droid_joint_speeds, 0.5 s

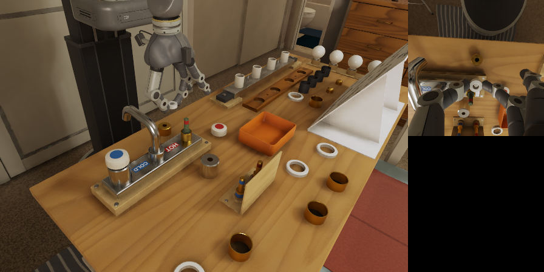R joints 76 61 74 120 -90 73 -78, 491 -139 120, 0 3 -100, -4 100 3, 22, tips 0 -24 175, 30 97 175, 0 21 177, -30 107 171. Torso joints 800. Base. Camera 956 -540 468, -53 61 -60, 73 68 4

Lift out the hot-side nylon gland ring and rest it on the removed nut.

[0.06, 0.03, -0.07, 0.16, -0.11, -0.12, 0.15, 0.95, 0.000, 0.000, 0.000, 0.000, -0.002, 0.001, 0.000, 0.000, 0.000, 0.000, 0.000, 0.000, 0.003, 0.000, 0.000, 0.000]
